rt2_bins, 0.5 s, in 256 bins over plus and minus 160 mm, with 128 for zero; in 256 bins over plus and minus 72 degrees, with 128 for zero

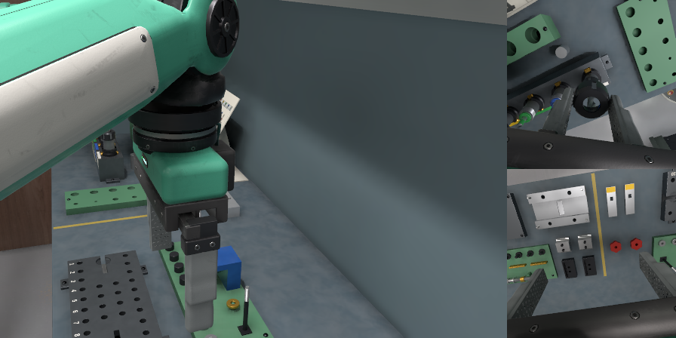R 461 -424 334, 0 0 -100, 0 100 0, 110. L 567 572 255, 0 -1 -100, -61 -79 0, 41. Base. Camera 371 -747 568, 41 83 -38, 91 -42 6

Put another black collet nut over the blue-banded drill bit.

0 128 128 128 128 128 128 0 106 194 129 128 128 164 252 128 128 128
